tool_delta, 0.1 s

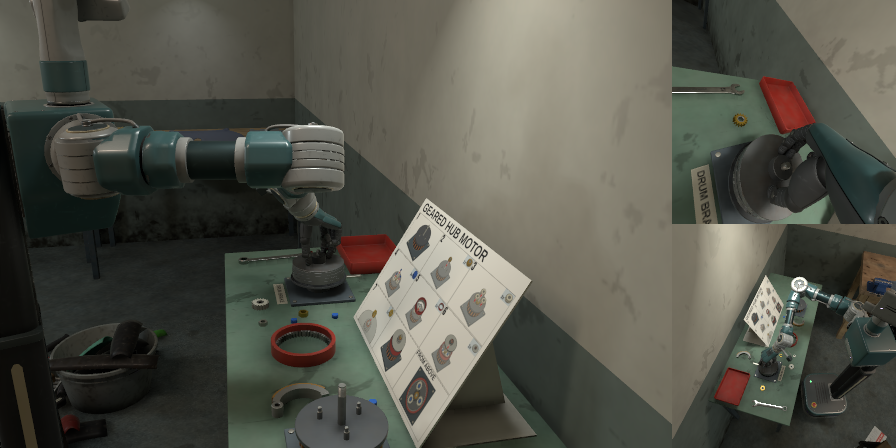R -40 494 1237, 0 100 0, 62 0 78, 46, tips 15 16 125, 24 77 126, 6 77 125, -10 40 67, -22 39 60. Base. Camera 585, 0 32 95, 100 -1 0

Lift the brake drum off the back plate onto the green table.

R500500501500500500486t500509500i500491500m500492500r500500500l500500501 B500500500
